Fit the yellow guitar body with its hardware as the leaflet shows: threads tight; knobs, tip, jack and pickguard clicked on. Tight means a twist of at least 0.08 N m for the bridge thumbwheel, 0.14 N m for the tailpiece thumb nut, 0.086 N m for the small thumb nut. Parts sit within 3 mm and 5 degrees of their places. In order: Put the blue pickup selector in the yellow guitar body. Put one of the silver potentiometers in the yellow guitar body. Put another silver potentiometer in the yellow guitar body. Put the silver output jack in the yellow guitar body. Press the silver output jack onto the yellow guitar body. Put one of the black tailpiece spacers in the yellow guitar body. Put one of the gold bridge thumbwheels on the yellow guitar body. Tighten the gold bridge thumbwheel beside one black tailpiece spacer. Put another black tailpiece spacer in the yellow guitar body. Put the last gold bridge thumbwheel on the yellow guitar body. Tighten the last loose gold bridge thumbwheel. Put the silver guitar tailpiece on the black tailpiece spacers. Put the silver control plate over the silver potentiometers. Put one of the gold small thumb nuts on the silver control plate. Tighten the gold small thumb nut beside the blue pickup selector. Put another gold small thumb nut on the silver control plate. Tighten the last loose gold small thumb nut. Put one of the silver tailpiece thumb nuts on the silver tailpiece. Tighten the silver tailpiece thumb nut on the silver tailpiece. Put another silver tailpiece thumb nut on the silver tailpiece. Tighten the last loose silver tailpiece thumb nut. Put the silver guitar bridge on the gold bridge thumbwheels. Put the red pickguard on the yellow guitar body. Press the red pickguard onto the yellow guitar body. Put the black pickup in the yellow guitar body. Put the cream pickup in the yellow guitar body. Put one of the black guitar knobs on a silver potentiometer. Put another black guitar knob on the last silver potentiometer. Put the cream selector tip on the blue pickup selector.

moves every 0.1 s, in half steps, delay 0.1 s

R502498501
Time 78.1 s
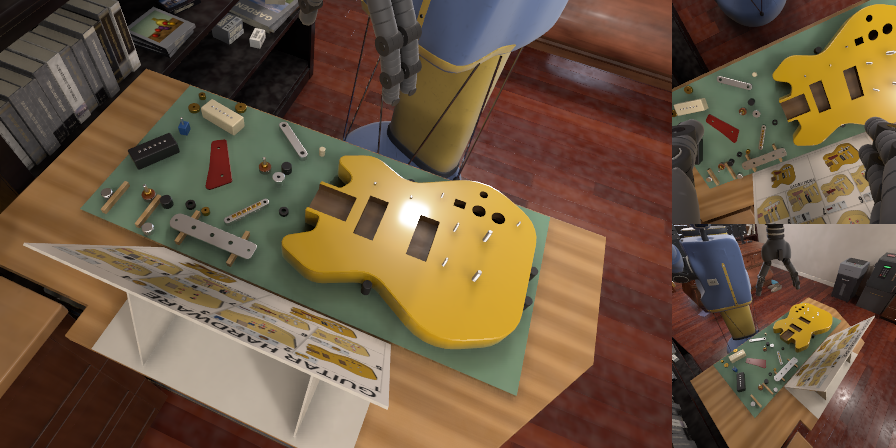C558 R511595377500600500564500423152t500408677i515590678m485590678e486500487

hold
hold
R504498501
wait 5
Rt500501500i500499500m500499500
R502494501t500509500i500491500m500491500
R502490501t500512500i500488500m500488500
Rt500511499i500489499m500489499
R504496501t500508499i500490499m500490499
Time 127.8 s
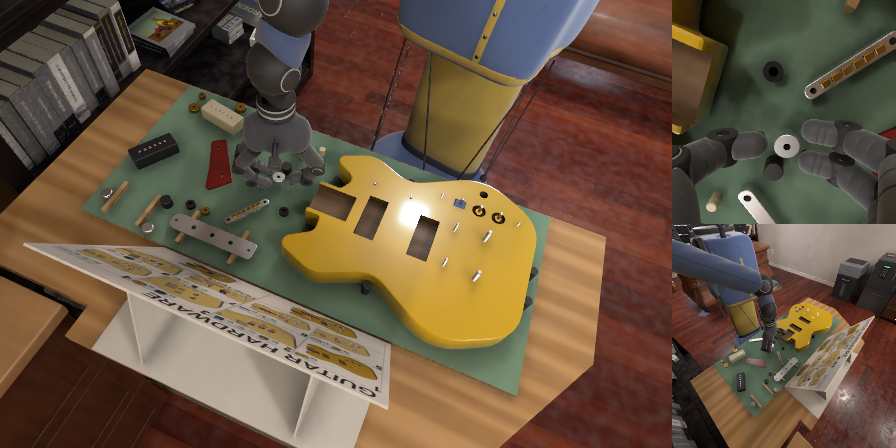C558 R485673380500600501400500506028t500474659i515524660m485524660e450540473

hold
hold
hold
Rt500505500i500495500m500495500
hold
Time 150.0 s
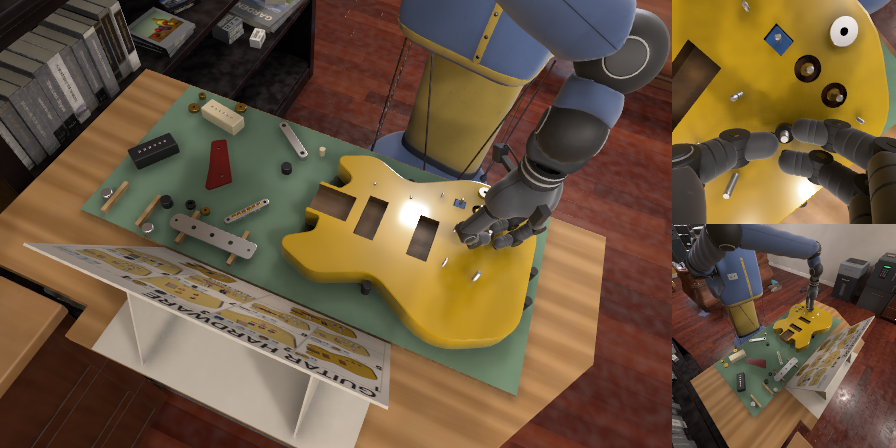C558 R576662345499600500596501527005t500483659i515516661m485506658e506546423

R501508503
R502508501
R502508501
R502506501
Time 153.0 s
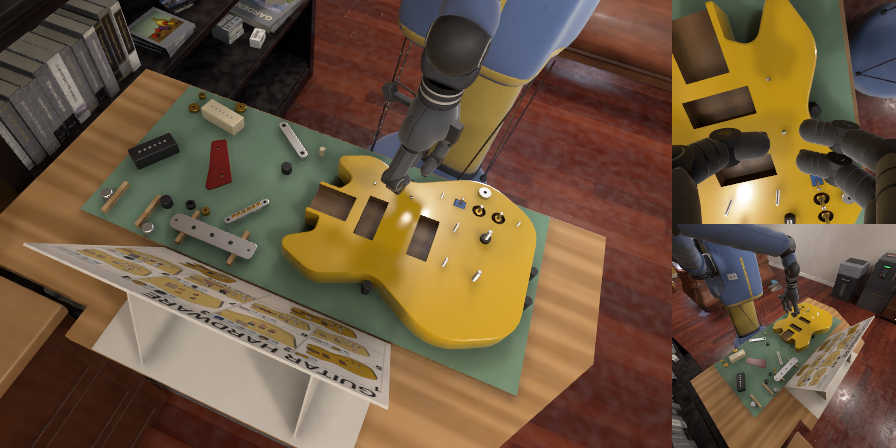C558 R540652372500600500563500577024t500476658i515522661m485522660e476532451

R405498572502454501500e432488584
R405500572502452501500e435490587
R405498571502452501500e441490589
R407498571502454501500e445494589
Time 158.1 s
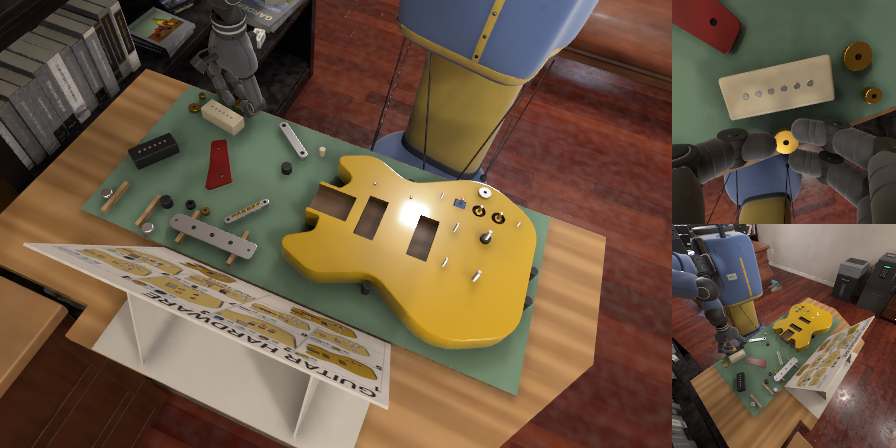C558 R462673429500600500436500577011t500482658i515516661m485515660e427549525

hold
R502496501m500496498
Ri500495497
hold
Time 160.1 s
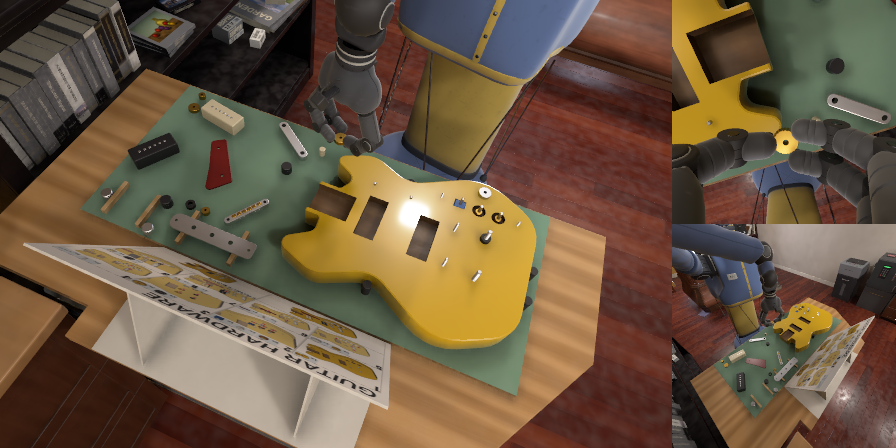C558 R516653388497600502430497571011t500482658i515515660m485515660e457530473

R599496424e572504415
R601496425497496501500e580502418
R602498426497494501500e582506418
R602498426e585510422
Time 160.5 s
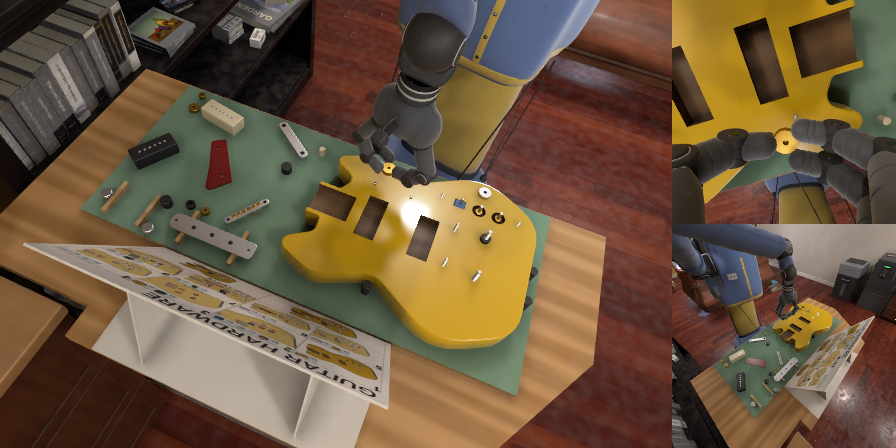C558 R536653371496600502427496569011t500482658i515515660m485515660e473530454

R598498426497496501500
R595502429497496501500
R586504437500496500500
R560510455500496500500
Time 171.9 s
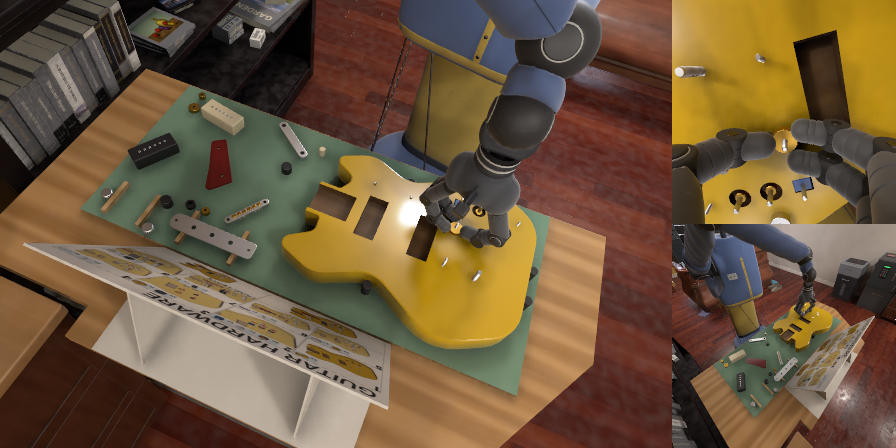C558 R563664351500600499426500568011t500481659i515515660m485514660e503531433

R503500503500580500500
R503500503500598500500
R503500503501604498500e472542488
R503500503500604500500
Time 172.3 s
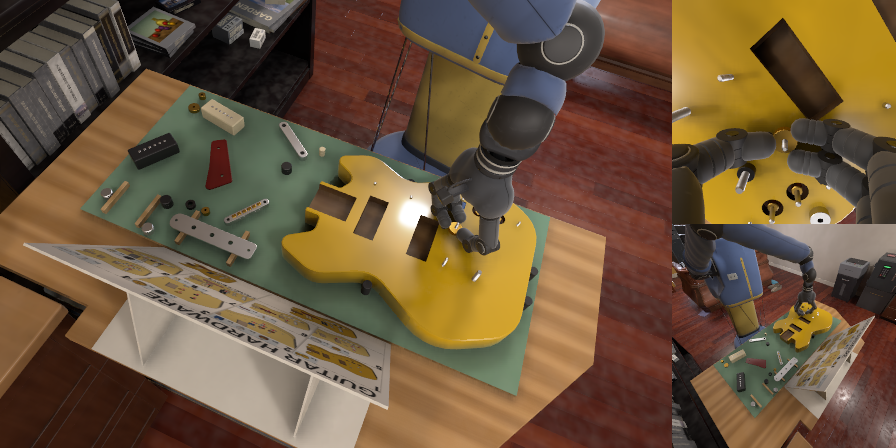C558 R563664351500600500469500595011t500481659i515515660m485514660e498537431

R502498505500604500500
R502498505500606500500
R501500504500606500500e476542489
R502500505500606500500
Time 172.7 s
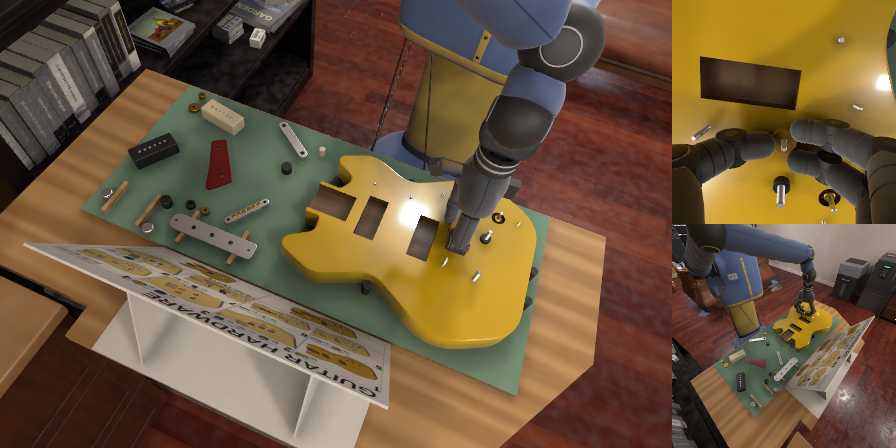C558 R563664351500600499542501591011t500481659i515515660m485514660e493545430

R502498505500606500500
R502498505501592498500e484536492
R502500505500554500500
R502498505500520500500
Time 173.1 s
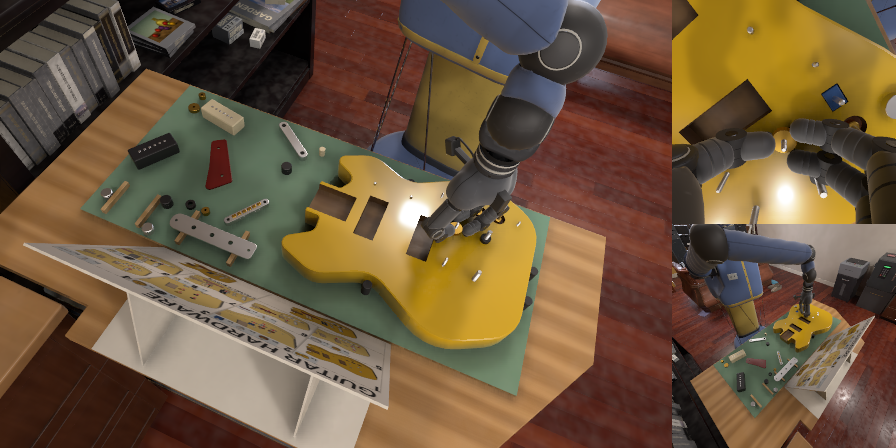C558 R563664351500600500592500540011t500481659i515514660m485514660e489553428

hold
hold
R502498505499498502500t500505497i500497498m500497498e506494500
R503498503499490502500t500501500i500499500m500499500e514476503
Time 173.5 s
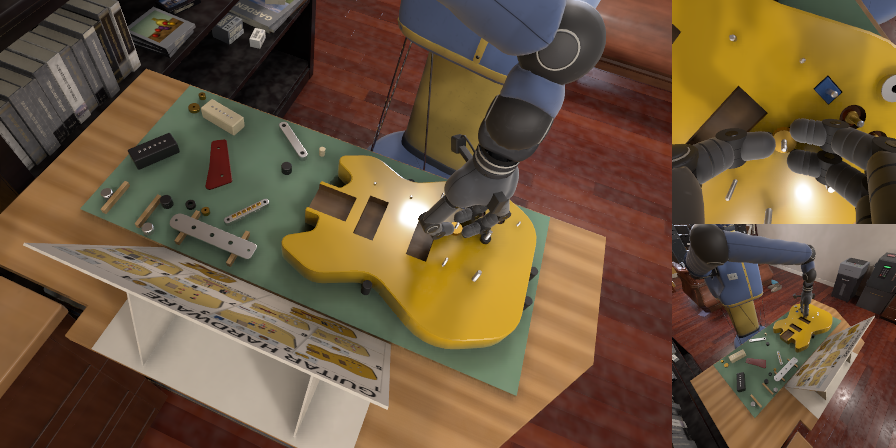C558 R563664351500600500595500531011t500481659i515514660m485514660e489553428

R503496503500460500500t500499500i500501500m500501500e523458508
R501494503500430500500t500498500i500503500m500503500
R502494501500412500500t500497500i500504500m500504500
R501494498499402502500e525464507
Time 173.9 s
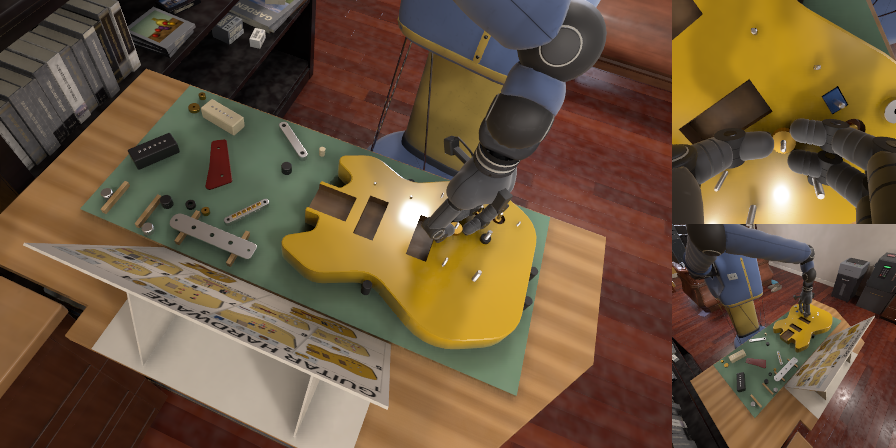C558 R563664351500600500583500556013t500479659i515515660m485515660e492546430

R503496499501400503500t500500499i500503500m500503500
R504494501499406502500t500501500e516480503
R502496501500412500500i500501500
R500500500500408500500t500501500
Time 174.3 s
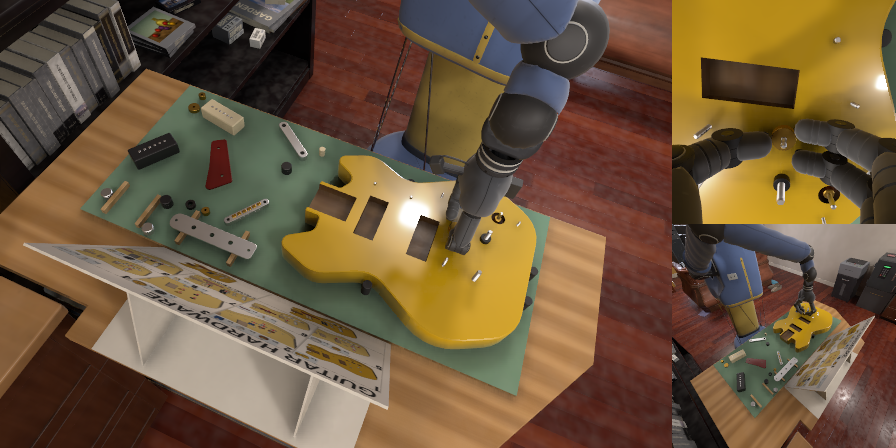C558 R563663351499600500527501596018t500478658i515519660m485519660e497539431

R502500501500400500500
R503502503502398501500e532466507
R504502501502398501500
R504502501500410500500
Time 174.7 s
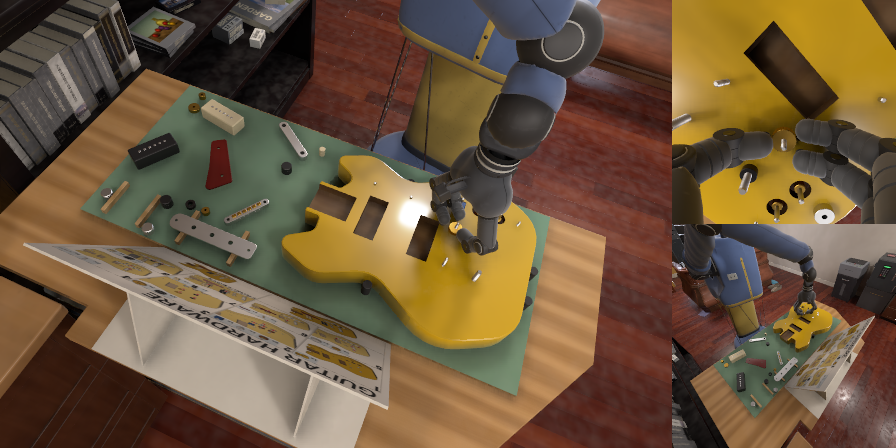C558 R563664351500600500457500590018t500479659i515519660m485519660e502532433

R502500501498446499500
hold
R502498501500498500500
Rt500501500
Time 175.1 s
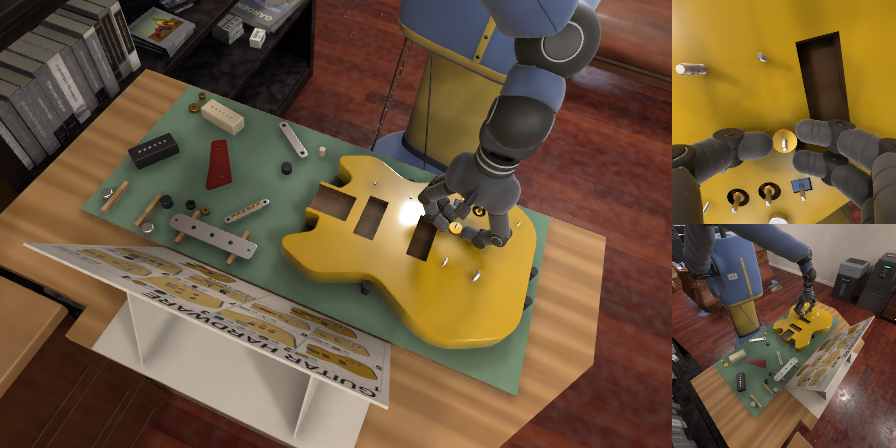C558 R563664351500600500424500565018t500479659i515519660m485519660e506528434

hold
Ri500495500m500495500
Rt500499500
R501500503500502500500t500499500i500495500
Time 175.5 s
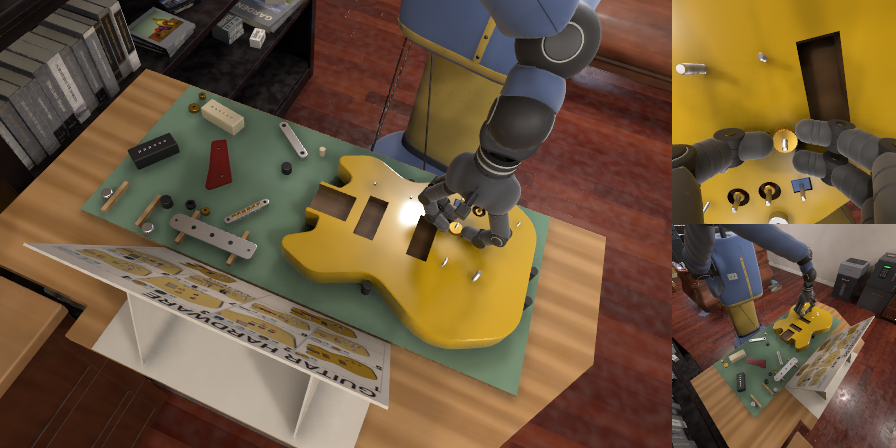C558 R563664351500600500424500565017t500479659i515518660m485518660e506528434

Ri500500499m500495500
R502498501500502500500t500501500i500501500
R504498501t500501500m500495500
R504498501499506502500t500502500i500499500m500500499
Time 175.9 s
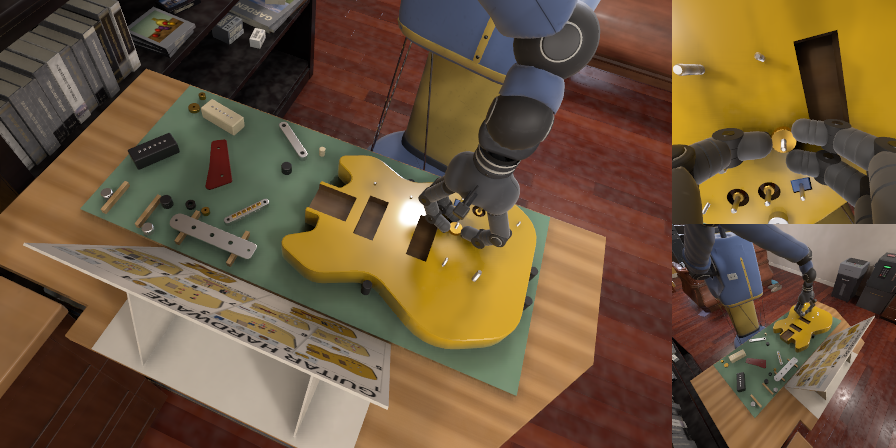C558 R563664351500600500424500565014t500478659i515516660m485513660e505529434

R502500501499516502500t500504499i500497499m500499499
R502500501498534499500t500504498
R502500501499564497500t500504498i500496498m500498499e477526492
R500500500501590498500t500504498i500495498
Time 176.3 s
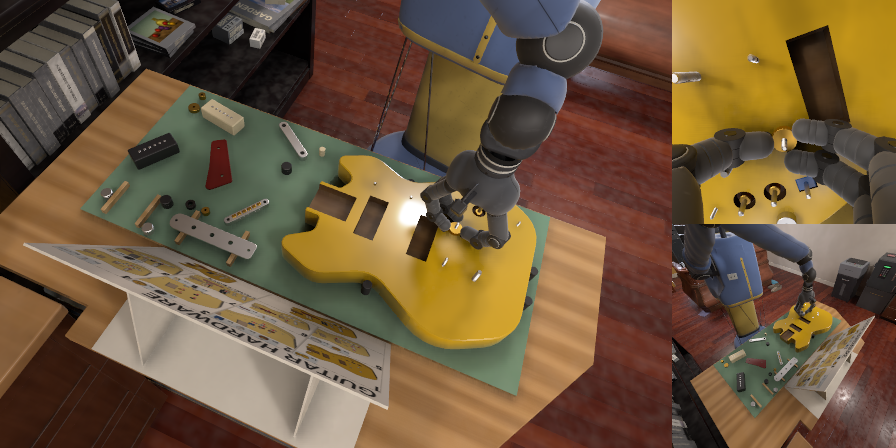C558 R563664351499600500430500571012t500480659i515516660m485511659e504530434

R500500500500604500500t500505498m500497499
R499500502500604500500i500494498
R499500502500604500500t500506498
R499500502500606500500e474542489
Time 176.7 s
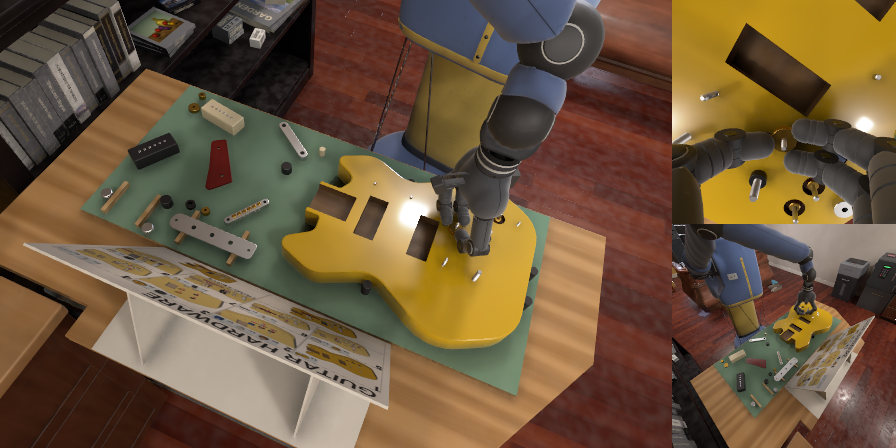C558 R563664351500600499496501600011t500480659i515516660m485511659e498537431

R499500504500604500500
R499500504500604500500
R499500504500606500500e478542490
R500500506498602499500
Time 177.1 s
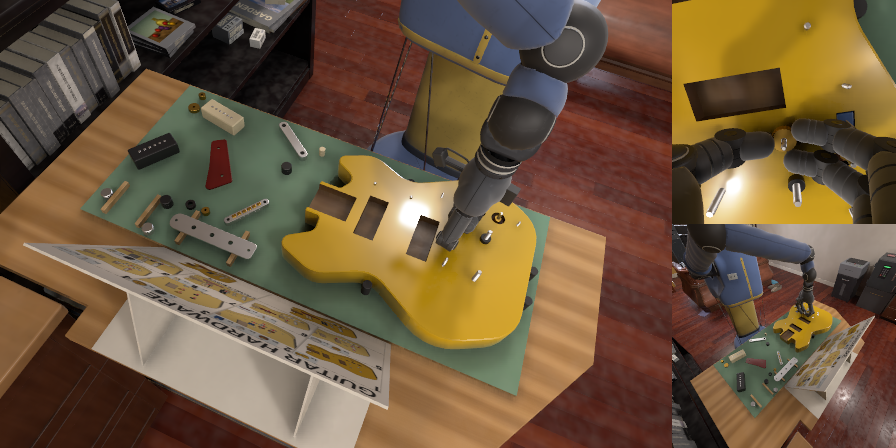C558 R563664351499600499567501574011t500480659i515516661m485511660e493546429

R500502506498574499500
R500502506501534498500
hold
hold
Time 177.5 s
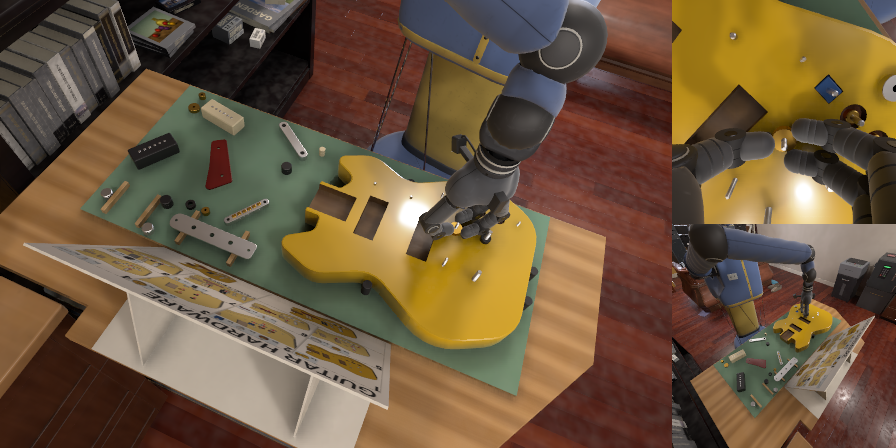C558 R563664351500600499595500531011t500480659i515516661m485511660e490551428

R501500504501496503500t500503499i500496498e508488501
R501498504501488503500t500501500i500499500m500499500e514476503
R501496504500456500500t500499500i500501500m500501500
R501494504500420500500t500497500i500503500m500503500e516468510
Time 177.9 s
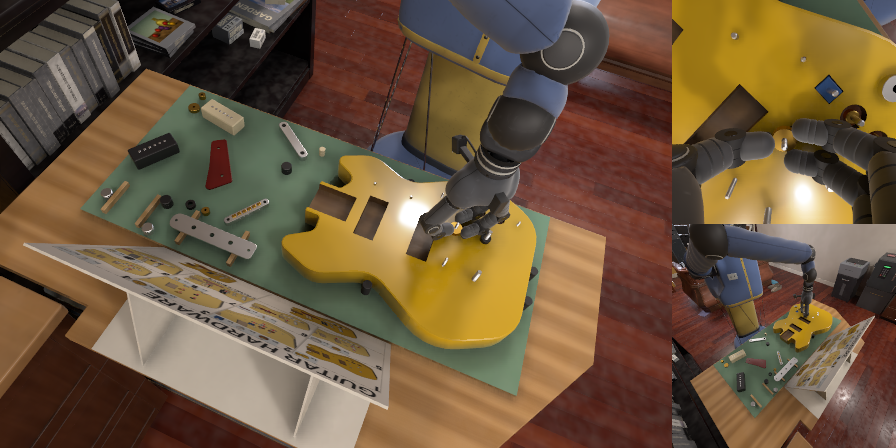C558 R563664351499600500594501534011t500480659i515516661m485511660e492548428

R501494504502400501500t500496500i500504500m500504500
R501492504502396501500t500497500
R501494503500394500500t500501500e525460509
R502496501500394500500m500505500
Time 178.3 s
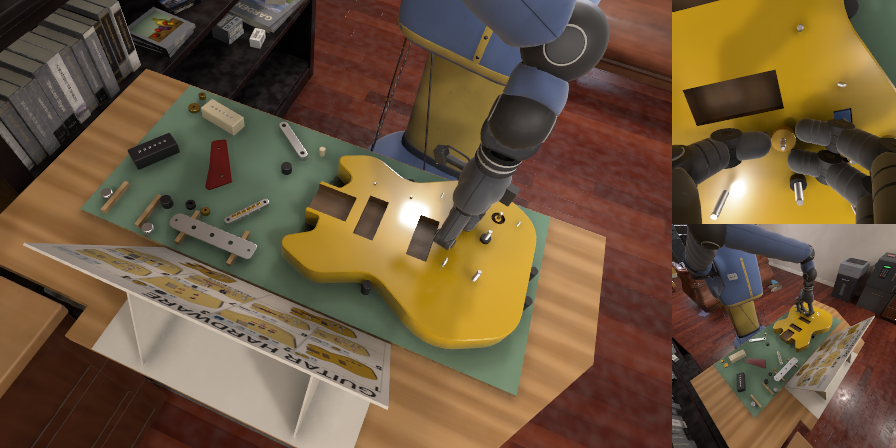C558 R563663351499600500555500583018t500476659i515519661m485515660e496541430

R502498501500396500500t500502500i500500499
R504500501500396500500m500503500
R504500501500394500500t500501500e533464509
R504504501500392500500
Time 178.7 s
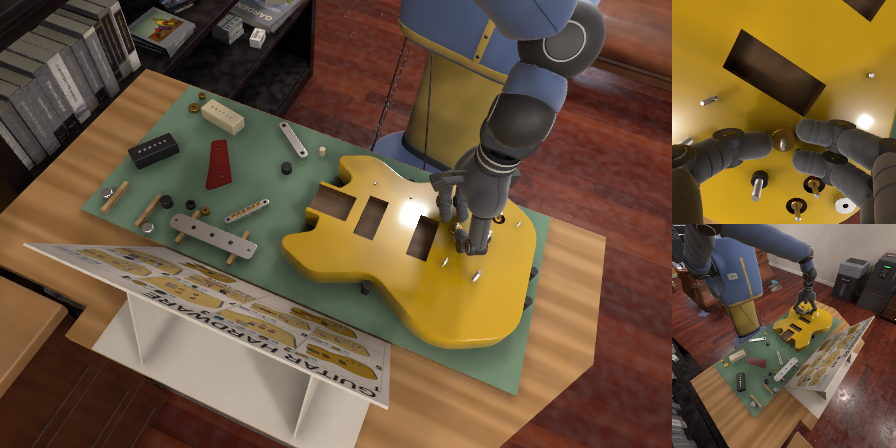C558 R563663351499600500482500598018t500478659i515520660m485519660e501533433

R502502501500400500500
R502502501500436500500
hold
R501498503500496500500
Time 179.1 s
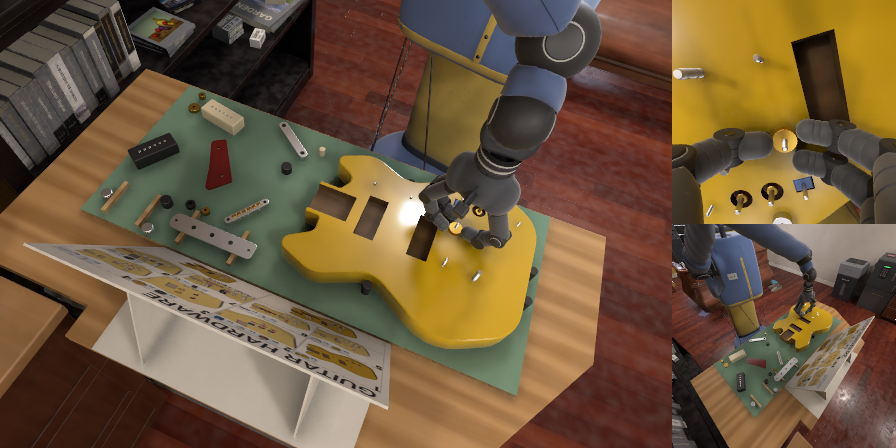C558 R563664351499600500425499566018t500479659i515520660m485519660e508526434

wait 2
R502498501
hold
Ri500495500m500495500
R502498501500502500500
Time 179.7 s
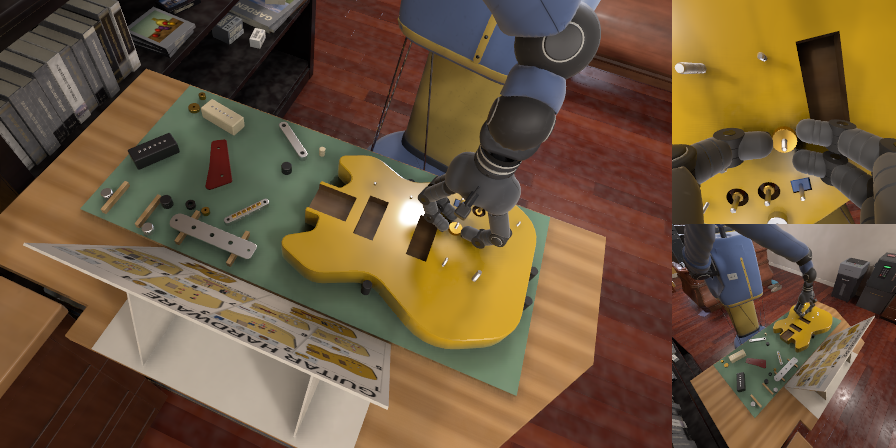C558 R563664351499600500423499564018t500479659i515520660m485519660e508526434

Ri500495500m500495500
R501498503498502499500i500495500m500495500
R502498501498502499500i500500499m500495500
R502498501500502500500i500500499m500494499
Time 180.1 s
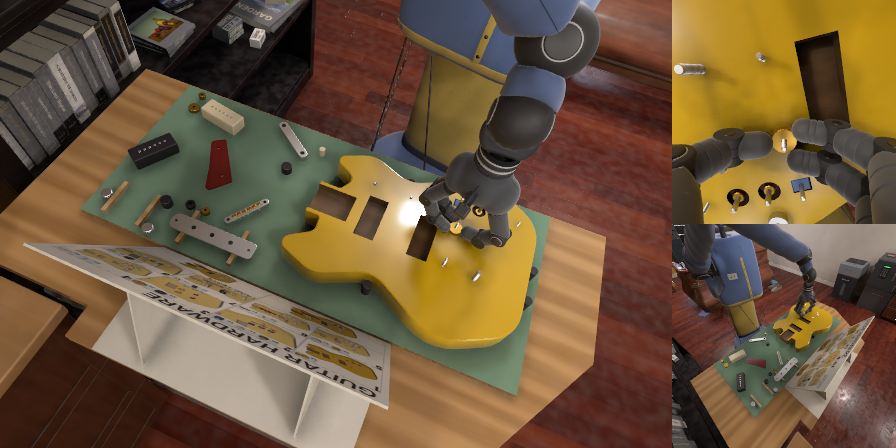C558 R563664351500600500424500565013t500479659i515516661m485513661e508526435

R502500501500508500500t500503499i500497499m500499499
R502500501500518500500t500505498i500496499m500498498
R502500501500544500500
R502500501500578500500t500505498i500495498m500497499e479530488
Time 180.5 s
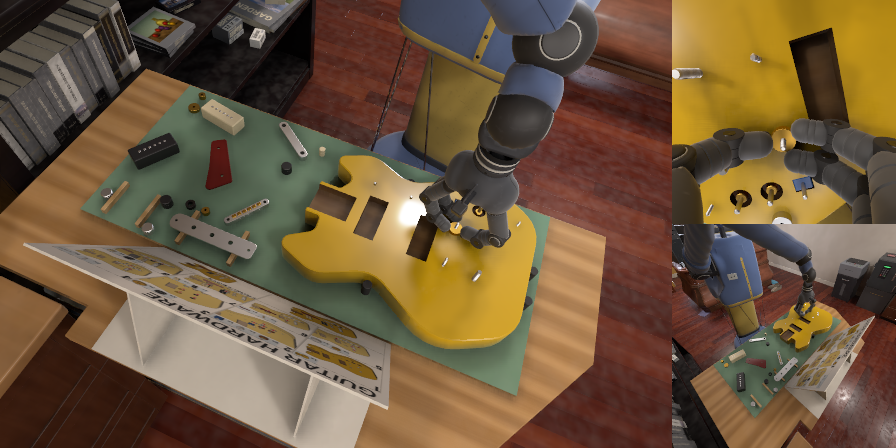C558 R563664351500600499429500570012t500479659i515515661m485511660e506527434

R502500501500600500500t500506497m500497498
R500500500500606500500i500494497
R500500500500606500500
R500500500498604499500e470542487
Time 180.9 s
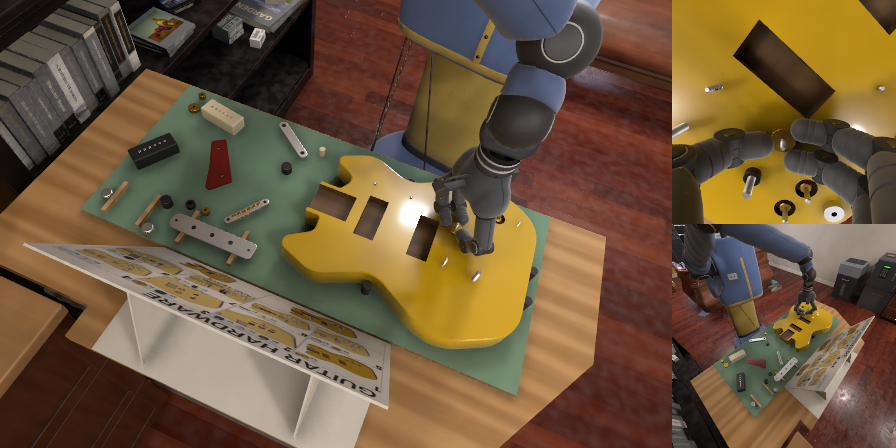C558 R563664351500600500485500599011t500479659i515515661m485511660e501534432

R499500502498604499500t500507497i500493497m500495498
R499500502501604498500
R499500504501604498500t500508496i500492496m500494497e476544489
R499502504500604500500
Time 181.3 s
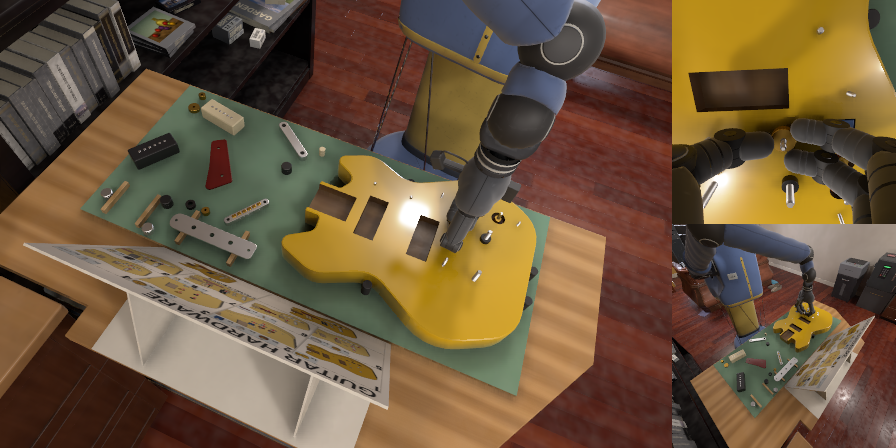C558 R563664351500600499557501582011t500480659i515515661m485511660e495542430

R499502504500596500500
R499500504500560500500
R500500506500522500500
hold
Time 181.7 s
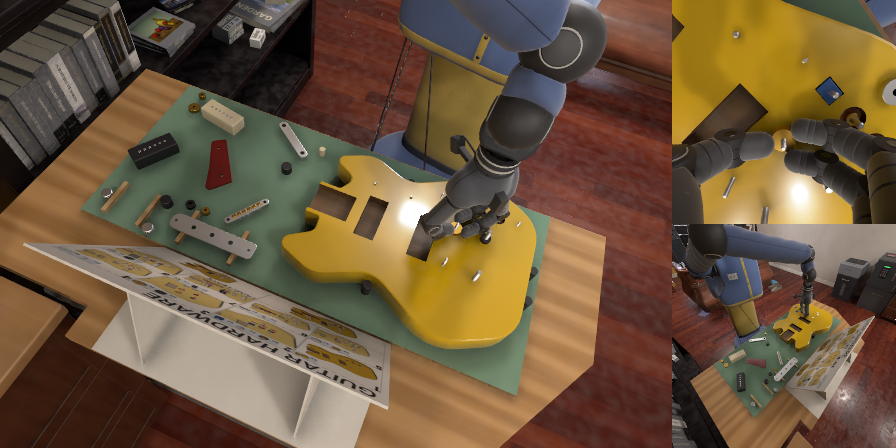C558 R563664351500600499595500533011t500480659i515515661m485511660e491549429

hold
R499500504500498500500t500505498i500494497m500496498
R499500502502490501500t500502499i500498499m500499499
R499498502502456501500t500499500i500501500m500501500e512482502
R499496502500420500500t500497500i500502500m500502500
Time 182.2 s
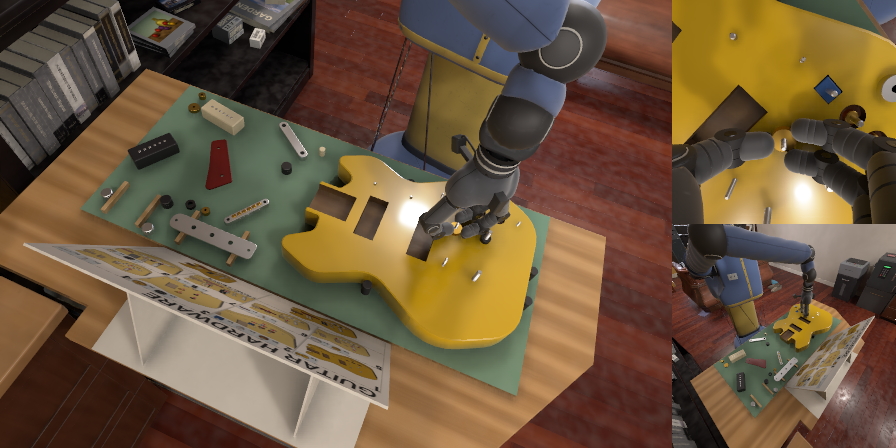C558 R563664351500600500594500533011t500480659i515515661m485511660e491549429

R499494504500400500500t500496500i500504500m500504500
R501494504500396500500t500498500i500503500m500503500e523462508
R501494503500394500500t500501500
R502494501500394500500t500501500
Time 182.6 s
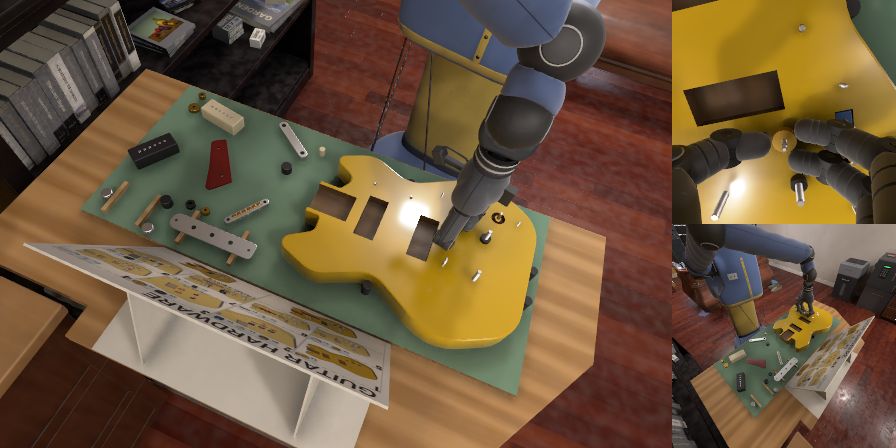C558 R563664351500600500555500583018t500477658i515519661m485515661e495541431

R502498501500392500500t500501500m500504499
R502500501500394500500t500501500i500500499e533464509
R504502501500396500500m500503500
R504502501500394500500t500501500
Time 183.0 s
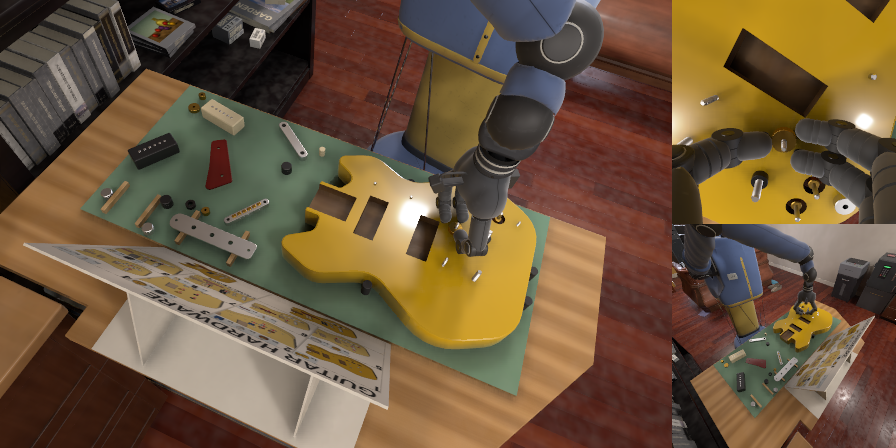C558 R563664351500600500481500598018t500478658i515519661m485518660e501533433

R502502501500400500500
R502502501498436499500
R501500503498476499500
R499498502
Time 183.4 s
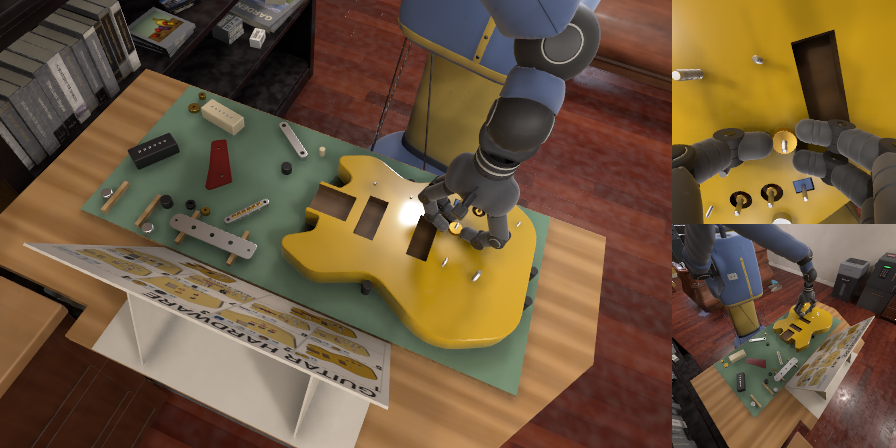C558 R563665351500600500425500566018t500479658i515519660m485519660e508527434

hold
Ri500496500m500496500
Ri500495500m500495500
R504498501500502500500i500495500m500495500
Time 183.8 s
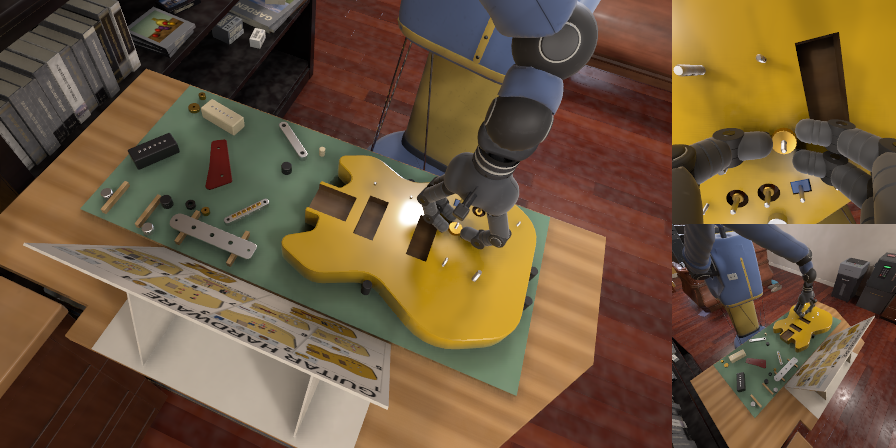C558 R563665351500600500424500565017t500478659i515518660m485518660e507527434

Ri500495500m500495500
R504498501500502500500i500498500m500495500
R504498501499502502500i500500499m500495500
R504500501499504502500t500503499i500498499m500499499
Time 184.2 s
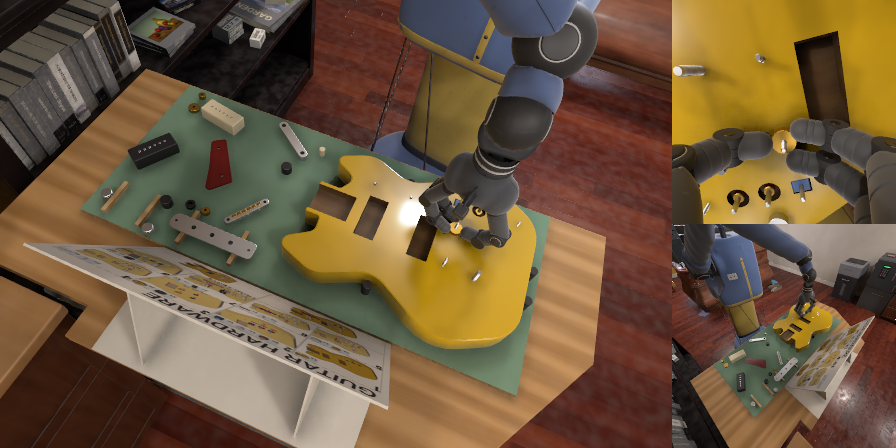C558 R563665351500600500424500566013t500478659i515514661m485513661e507527434

R504500501500514500500t500505498i500496498m500497498
R504500501500528500500t500508496i500493497m500495496e491512495
R504498501500560500500
R504498501500590500500t500507497
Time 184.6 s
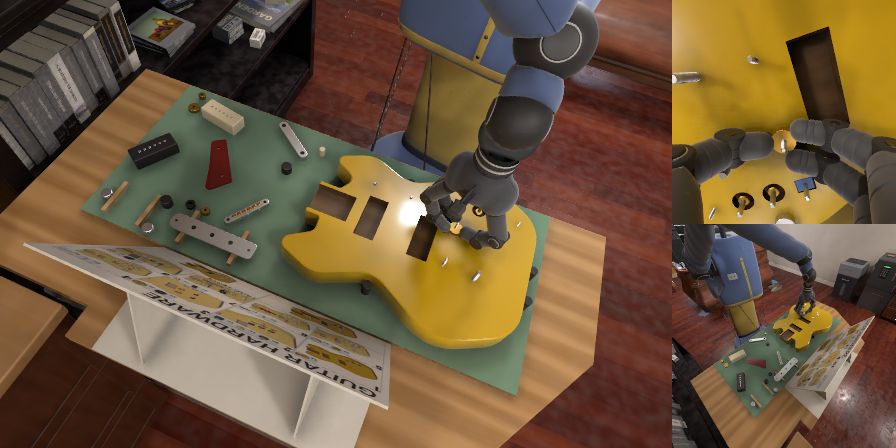C558 R563665351500600500432500573011t500480658i515514660m485512661e506528434

R504498501500604500500m500494496e467542486
R502498501498606499500
R502498501498606499500
R502498501500604500500e472542488
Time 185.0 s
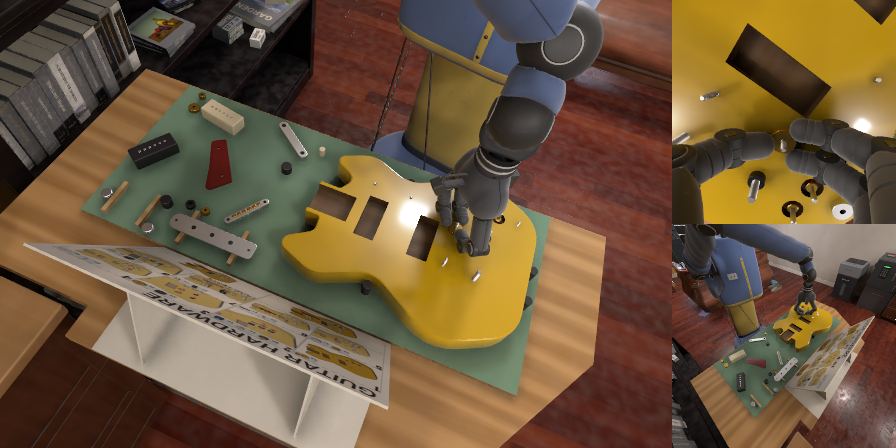C558 R563665351499600500495500600011t500480658i515514661m485512661e500535432

R501500503501604498500
R501498503500604500500
R501498503500604500500e479540488
R501498503500604500500
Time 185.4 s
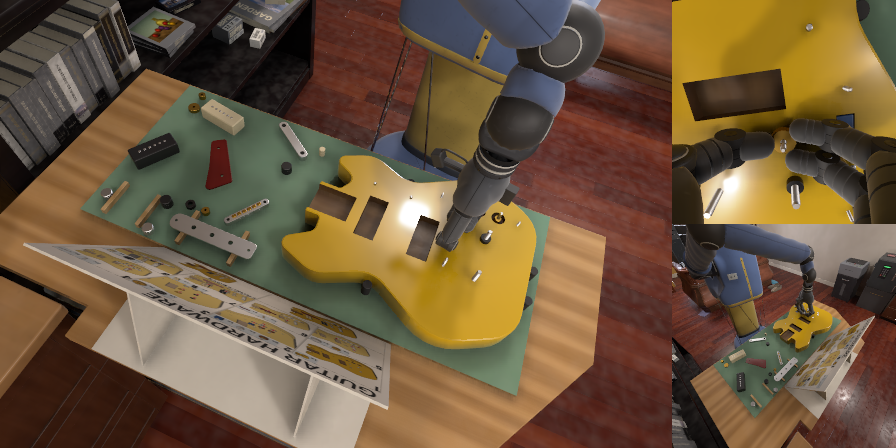C558 R563664351500600500565500576011t500480658i515514661m485512661e494544430

R501498504500578500500
R501498504500538500500
hold
hold
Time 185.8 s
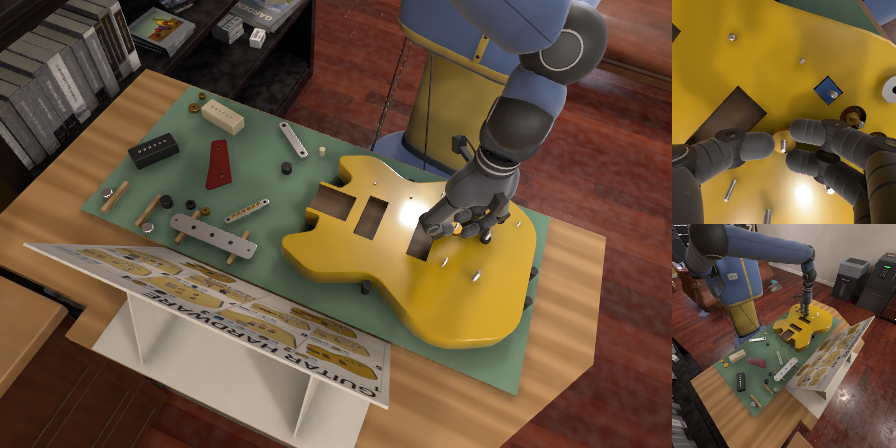C558 R563664351500600500595500531011t500480658i515514661m485513661e491549428

R501498503500496500500t500504498i500495498m500495497
R501498503500488500500t500501499i500499499m500499499
R501496503500456500500t500499500i500501500m500501500e509484505
R501494503500420500500t500498500i500503500m500503500
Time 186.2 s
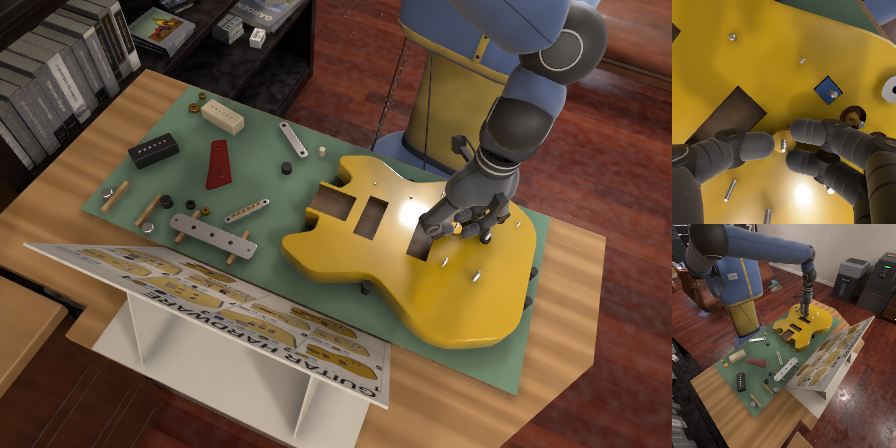C558 R563664351500600500594500533011t500480658i515514661m485513661e491549428

R502492501500400500500t500496500i500504500m500504500
R500492500500394500500e522460510
R502496501500394500500t500499500i500503500m500503500e526460509
R503496499500396500500t500502500m500503499
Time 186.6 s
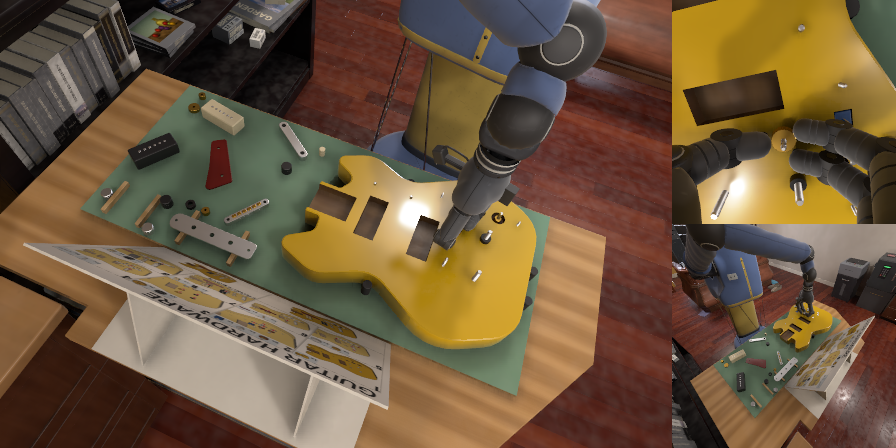C558 R563664351500600500555500584018t500476658i515518661m485516661e495542431

R502498501500396500500
R502498501500396500500
R504500501498394499500t500501500e531462509
R504502501498396499500i500500499
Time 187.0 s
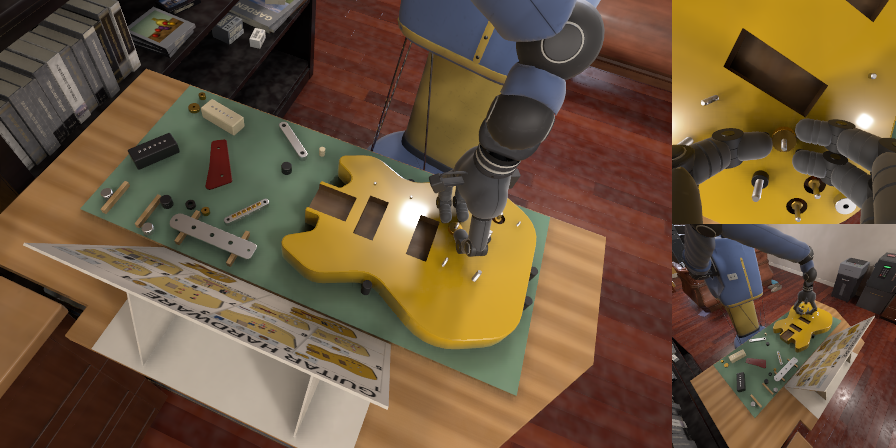C558 R563664351500600500481500598018t500478658i515519661m485519660e501534433

R504502501499400502500
R502502501499434502500
R502500501500474500500
hold
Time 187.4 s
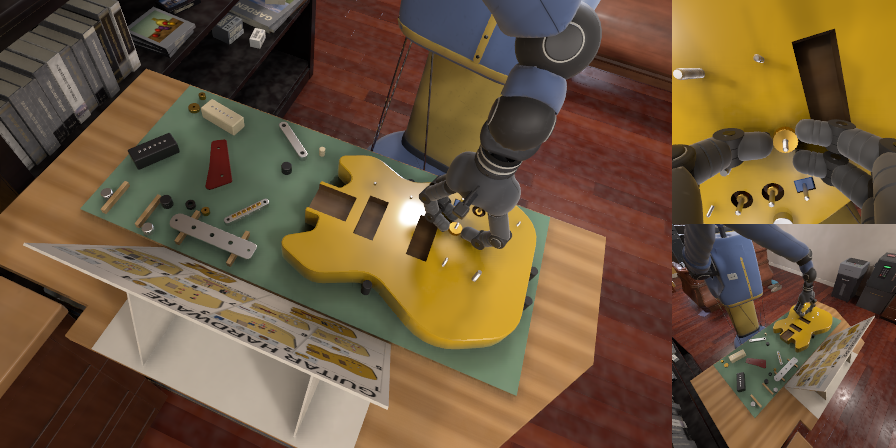C558 R563665351499600500425500566018t500479658i515519660m485519660e508527434

hold
Ri500497500m500497500
R504498501498502499500i500495500m500495500
hold
